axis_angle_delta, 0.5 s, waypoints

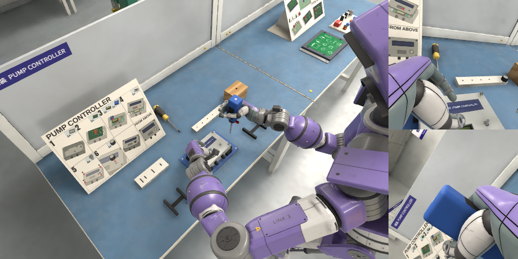R 507 12 246, 55 83 1, 83 -55 2, 6, tips 15 31 122, 20 57 123, 4 47 122, -12 52 120. L 517 103 107, -12 -70 -70, -99 17 0, 13, tips 15 -27 124, 15 -67 125, 6 -43 75, -10 -40 66. Base. Camera 214 596 1006, 35 -48 -80, -82 -57 -2

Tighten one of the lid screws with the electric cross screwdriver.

right position: -1.6 3.5 -1.3; rotation: -0.57 0.10 0.82 1.2; gripper: 0.0; thumb: 0.1 1.4 -0.3; index: 0.1 -0.5 -0.1; middle: 0.0 0.0 0.0; ring: 0.0 -0.2 0.0
left position: 0.0 0.0 0.0; gripper: 1.3; thumb: 0.0 0.1 0.1; index: 0.0 0.0 0.0; middle: 0.0 0.0 0.0; ring: 0.0 0.0 0.0
base: 0.0 0.0 0.0
